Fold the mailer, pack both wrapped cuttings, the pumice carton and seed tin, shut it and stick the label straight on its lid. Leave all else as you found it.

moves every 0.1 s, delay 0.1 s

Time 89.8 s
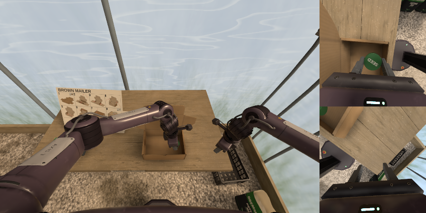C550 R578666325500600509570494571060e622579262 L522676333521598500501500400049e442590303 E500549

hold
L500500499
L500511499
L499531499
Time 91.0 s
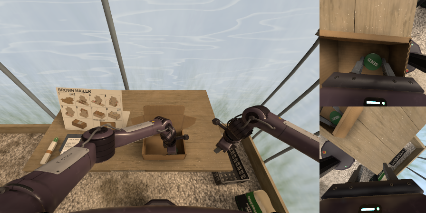C549 R578666325500600509570494571060e622579262 L522701333521598500501500400055e452598297 E500549

hold
hold
R490499497503496501500 L499495499
R473498494507490504500 L499489499
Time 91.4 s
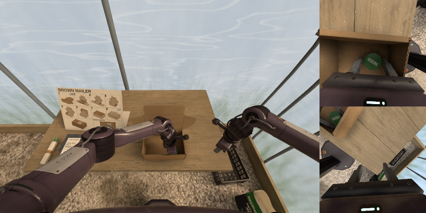C550 R575666324497599512567493574060e622579261 L522700333520598500501500400059e451598297 E500549

R462497491509485506500 L499477499
R458497490509482508500 L499462498e486486511
R458497491509493510524 L499452499
R459497492508512511500 L499450499
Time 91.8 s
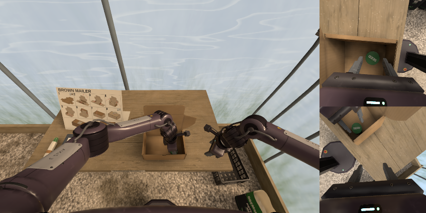C549 R559665321484596522555490583060e624579257 L522685333521598501501501400059e445592301 E500549

R467498494506524509500 L495462498500498500500
R479498496504527506500 L487480498500495499500
R486498497503527504500 L482492497500494498500
R487498498503526503500e494512505 L481495497501493498500
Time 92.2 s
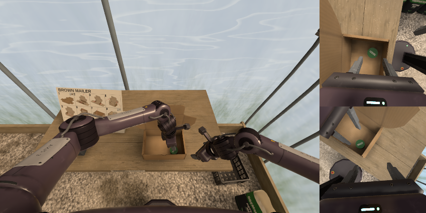C549 R548664319487592537586492551084e623583255 L517674333522597503508501400059e436590302 E500549

R488499497503526503500e492514505 L481495497501493499500
R489499497503526503500 L481495497501493499500
R491499497504528503500 L479495497501492498500
R493499497505533503500 L476494496501491497500
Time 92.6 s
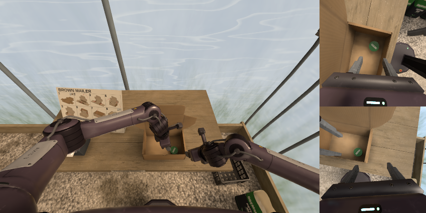C549 R545664319498590544599494516084e618591257 L509672332524597507519502402059e425591299 E500549

R494498497505536503500 L472492496501490498500
R494498498506537503500 L471492496501489498500
R496499498505529502500 L465491496502487497500e464495485
R499500497502514501500 L454488495503483496500
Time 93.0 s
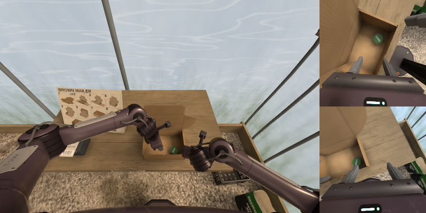C549 R543663318518587546593500463084e604609250 L494668330526595515539504408059e411590293 E500549

L447486493503479496497
L445486493503478496500
L445486494503479495500
L444485494503479495500
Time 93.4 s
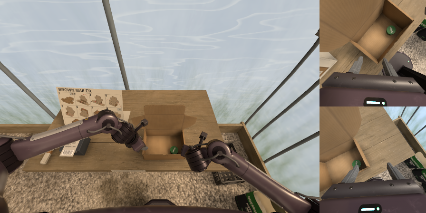C549 R543663318519587546593500462084e603610250 L472662328526593527565504424056e388584276 E500549

L445485494503479496500
L445486494503479496500
L452488495503479495500
L465490497503478495500
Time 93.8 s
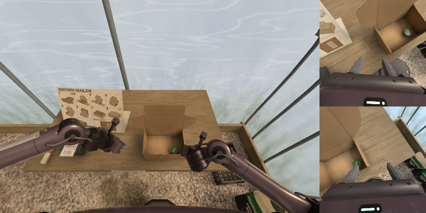C549 R543663318519587546593500462084e604610250 L449656326521590538586501449056e375571257 E500549

L480494498503483497500
L493498499
hold
hold
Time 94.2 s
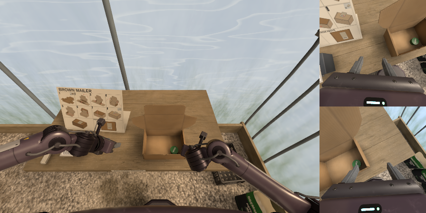C549 R543664318519587546593500462084e603610250 L443655326518588544593500462056e373568253 E500549

L501499499500500500500
hold
hold
hold
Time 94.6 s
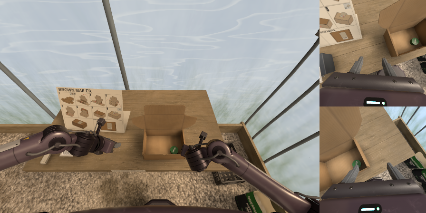C549 R543663318519587546593500462084e604610250 L443655326518588544593500463056e373568253 E500549

hold
Le501508496
Le502513493
Le502513493
Le503513494
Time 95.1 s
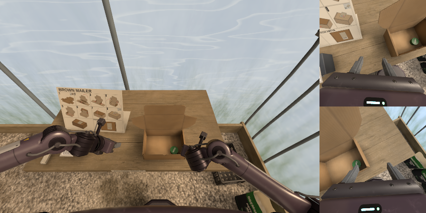C549 R543664318519587546593500462084e604610250 L443655326518588543593500463056e373572250 E500549

Le503515492
Le504516492
Le505517492
Le507519491
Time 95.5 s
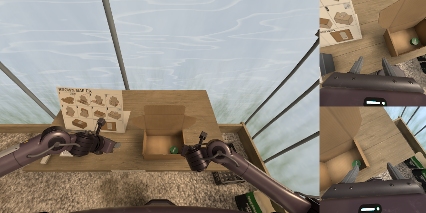C549 R543664318519587546593500462084e604610250 L443655326518588544593500462056e375578246 E500549

Le508521489
Le510523488
Le512526487
Le515528487
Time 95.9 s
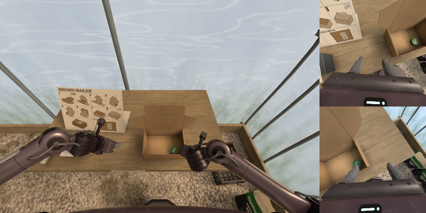C549 R543664318519587546593500462084e604610250 L443655326518588543593500462056e379587240 E500549

Le518530486
Le522532486
Le526533487
Le528531488
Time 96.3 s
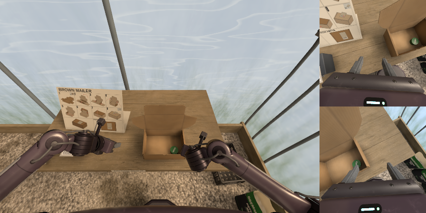C549 R543663318519587546593500462084e603610250 L443655326518588543593500462056e388601234 E500549

Le521521493
hold
hold
hold
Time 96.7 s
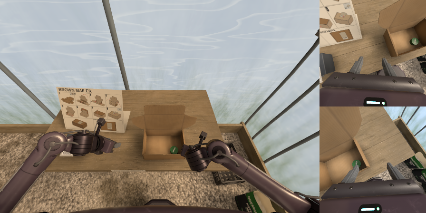C549 R543664319519587546593500462084e603610250 L443655326518588544593500462056e393606232 E500549

B500501500
B500504499
B500508499
B499512498
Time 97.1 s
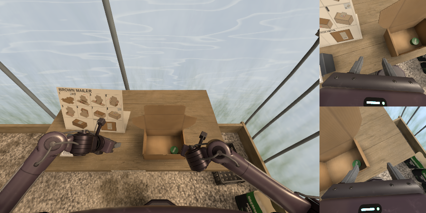C549 R543664319519587546593500462084e602610250 L443655326517588544593500463056e391606231 E500549

B499517497
B499521497
B499525496
L498500499 B499529495
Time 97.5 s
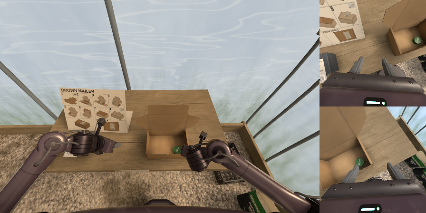C549 R543664318519587546593500462084e601610250 L443655326518588544593500463056e391606232 E500549

B499533495
B499537495
B499541494
B499544493
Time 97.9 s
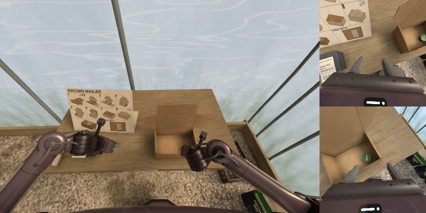C549 R543664319519587546593500462084e600610250 L443655326518588544593500463056e389606232 E500549

B499546492
B499549492
B498552492
B498555492
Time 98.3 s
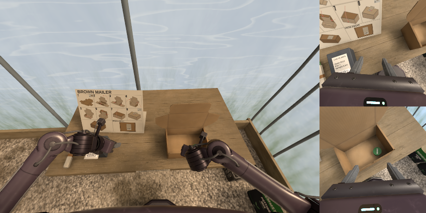C549 R543664319519587546593500462084e600610250 L443655326518588544593500463056e389606232 E500549

B498558491
B498560491
B498561490
B499562490
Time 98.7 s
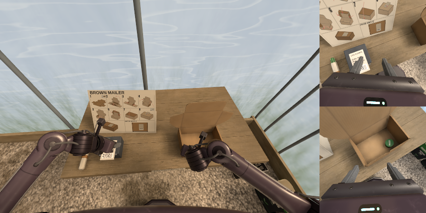C549 R543664319519587546593500462084e600610250 L443655326518588544593500463056e389606232 E500549

B499564490
B498565490
B498565490
R500499499 B498565490
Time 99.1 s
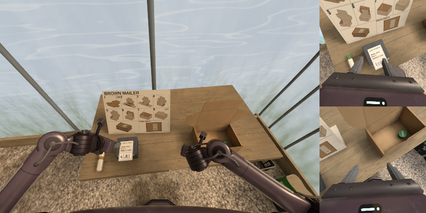C549 R543664319519587546593500462084e603610250 L443655326518588544593500463056e393606231 E500549

B498566490
B498566490
B498565490
B498564490
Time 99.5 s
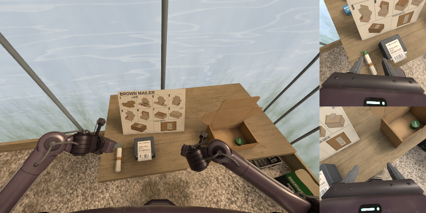C549 R543664319519587546593500462084e604610250 L443655326518588544593500463056e393606232 E500549

B498563490
B499562490
B499560490
B498558491
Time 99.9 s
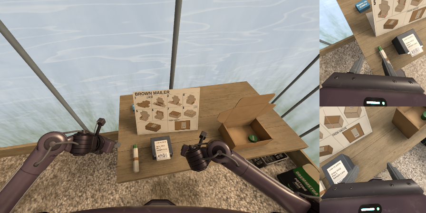C549 R543663319519587546593500462084e604610250 L443655326518588544593500462056e393606232 E500549

B498555492
B498553492
B499551492
B499548492
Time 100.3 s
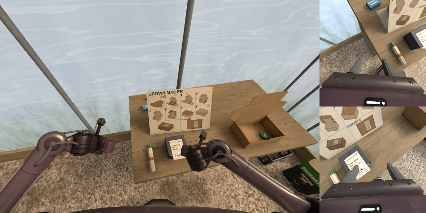C549 R543663319519587546593500462084e601610250 L443655326518588544593500462056e390606232 E500549

B499544493
B498541494
B498538494
B499534494
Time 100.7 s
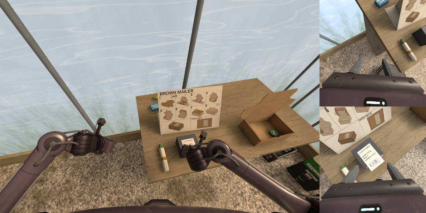C549 R543663319519587546593500462084e604610250 L444655326518588544593500462056e393606231 E500549

B499530495
B499526496
B499523497
B500518497
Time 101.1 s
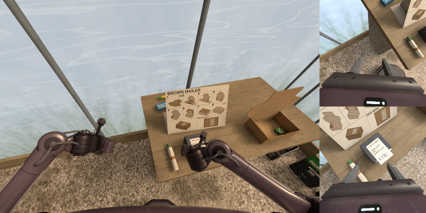C549 R543664319519587546593500462084e604610250 L444655326518588544593500462056e393606232 E500549

B500514498
B500509499
B500505499
B500503498
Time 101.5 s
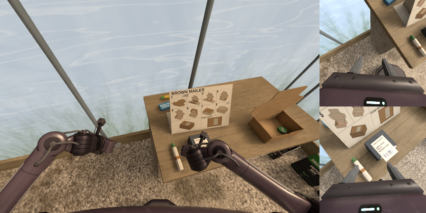C549 R544663319519587546593500462084e604610250 L444655326518588544593500462056e393606231 E500549

B502506495
B506512489
B510519482
B513526475
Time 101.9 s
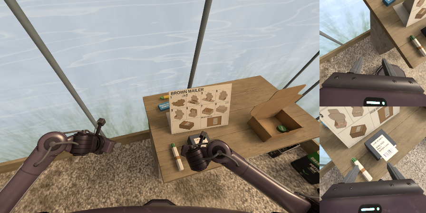C549 R542664319518587546593501462084e601610251 L443655326517588544593500463056e390606234 E500549

B515532470
B518538464
B521543459
B524547455
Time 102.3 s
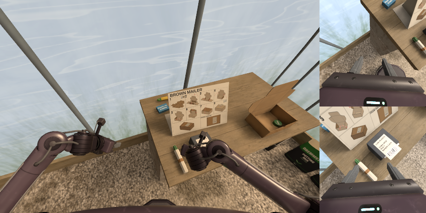C549 R543664319519587546593500462084e601610250 L443655326518588544593500463056e390606235 E500549

B527550451
B529554448
B530557445
B531559443
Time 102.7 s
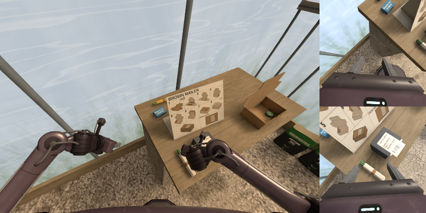C549 R543664319519587546593500462084e603610251 L443655326518588544593500463056e392606232 E500549

B531560442
B531560442
B532560441
B532559442
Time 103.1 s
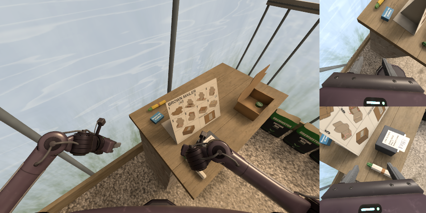C549 R543663319519587546593500462084e601610250 L443655326518588544593500463056e390606236 E500549

B531558443
B529556446
B527553449
B525549453
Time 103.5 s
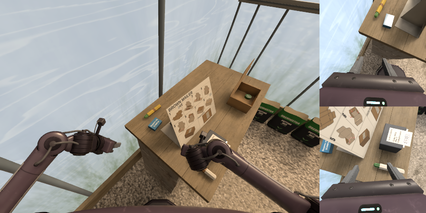C549 R543663319519587546593500462084e604610250 L444655326518588543593500462056e393606231 E500549

B523545457
B520540461
B517535466
B515529472
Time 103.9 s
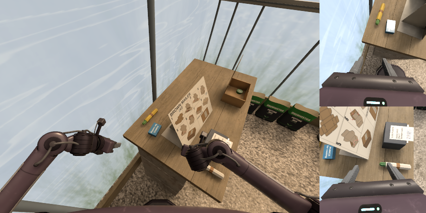C549 R544663318519587546593500462084e603610249 L444655326518588543593500462056e392606233 E500549

B512523478
B508517484
B504510491
hold
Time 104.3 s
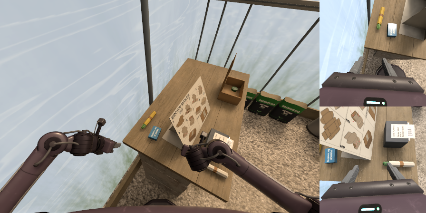C550 R544663318519587546593500462084e605610249 L444655326518588543593500462056e394606231 E500549

hold
hold
hold
hold
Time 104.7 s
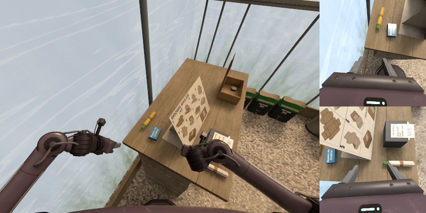C549 R543664319519587546593500462084e603610250 L443655326518588544593500462056e392606232 E500549

hold
hold
hold
hold
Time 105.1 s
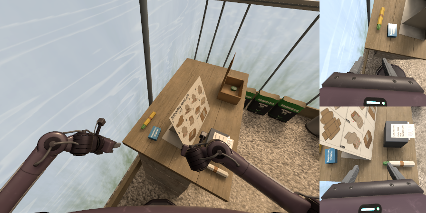C549 R543664319519587546593500462084e604610250 L443655326518588544593500462056e393606231 E500549

R501500499 L501500499
R500505499e499506501 L500505499e500506502
R500513499e499514500 L500513499e500514502
R500520500e501518502 L500520499e501520501
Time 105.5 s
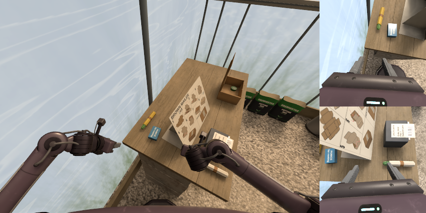C549 R543664319519587546593500462084e603611251 L443655326518588544593500462056e393607231 E500549

R501525499e504515508 L500524499e501522499
R501524499e504516507 L501523499e501521499
R500521499e501519502 L501520499e501521501
R500520499e499520500 L500519499e501521501
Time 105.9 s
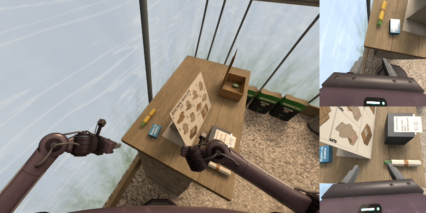C549 R543665319519587546593500462084e605610253 L443657326518588543593500462056e393607231 E500549

R501516498e496524496 L500516499e500520503
R501509499e493525490 L501509499e499516505
R500502499e495513493
hold
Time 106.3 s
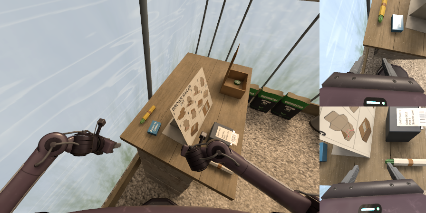C549 R543663319519587546593500462084e603611250 L443655326518588544593500463056e393606232 E500549

hold
hold
R497499502 L500500499
R480498512
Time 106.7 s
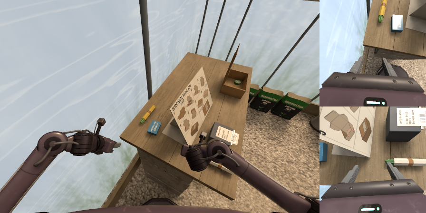C549 R543663319519587546593500462084e602611250 L443655326518588544593500463056e393606232 E500549

R461496522
R453497527
R452499529500499500500
R453501530
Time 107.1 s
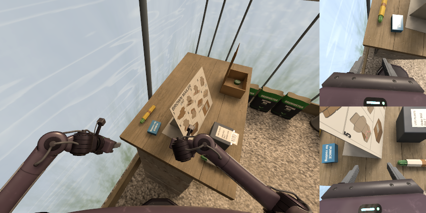C549 R523663331519587546593500463084e584619260 L443655326518588544593500463056e393606232 E500549

R455504530
R457507530
R457508531501499501500e466482545
R458508533
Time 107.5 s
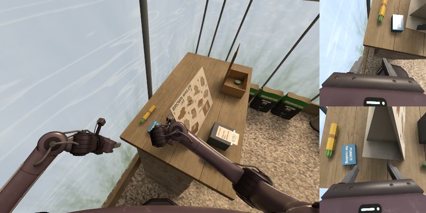C549 R503666345519587547593500463084e567615279 L443655326518588544593500463056e393606231 E500549

R461507534500499500500
R471504526
R482501517
R494501507
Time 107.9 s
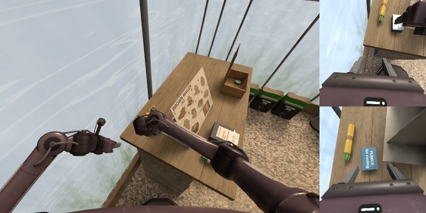C549 R490668356519587546593499464084e554607289 L444655326518588544593500463056e393606231 E500549

R500500501
hold
hold
R504511505500500501497
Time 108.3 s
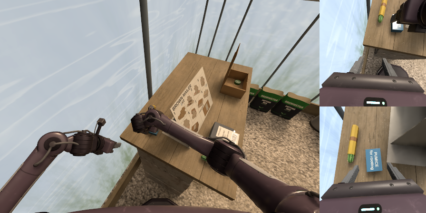C549 R489668357518587547593500464084e553606290 L444655326518588544593500462056e393606231 E500549

R508523511
R510527513
R509525511
R506518508501499500497
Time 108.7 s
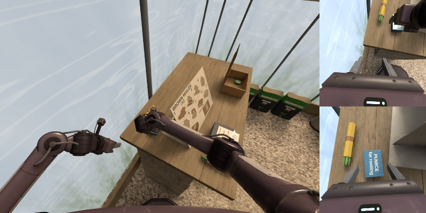C549 R492678362518587546593500464081e553604292 L443655326518588544593500463056e393606231 E500549

R503510504
R501503501500500500497
R501500500
R501499499500500501497
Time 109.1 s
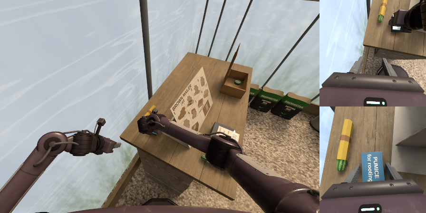C549 R493682364518587547593500464075e552603293 L444655326518588544593500463056e393606231 E500549

L501499499
R502499499500500500497
hold
R501499499500500500497
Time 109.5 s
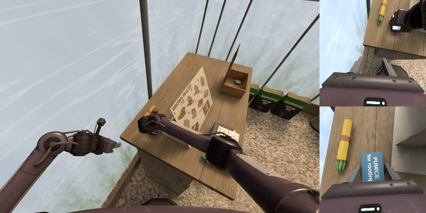C549 R493682364518587547593500464069e552603293 L443655326518588544593500463056e393606231 E500549

hold
R501499499500500500497
hold
R501499499501500500497
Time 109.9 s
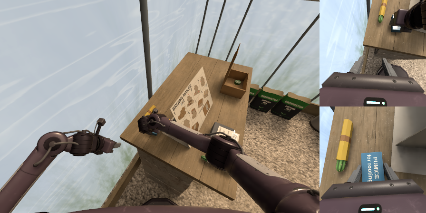C549 R493682364518587546593500464063e552603293 L443655326518588544593500463056e393606231 E500549

hold
R501499499500500500497
hold
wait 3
R498490493e501499501
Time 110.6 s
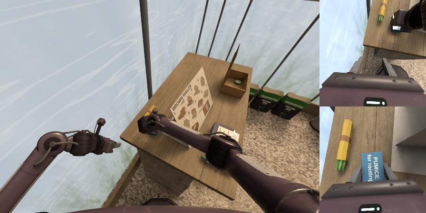C549 R493682364518586547593500464059e552603293 L443655326518588544593500463056e393606231 E500549

R496480486e505501499
R496475481
R497476477
R499478475
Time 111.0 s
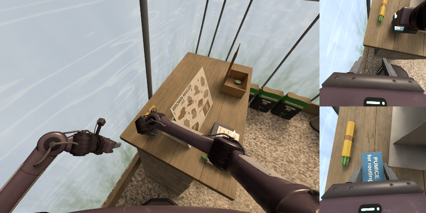C549 R491674358518586547593500464059e556606290 L444655326518588544593500462056e393606231 E500549

R501481474
R506484473
R509486471500498500500
R510490470499485499500
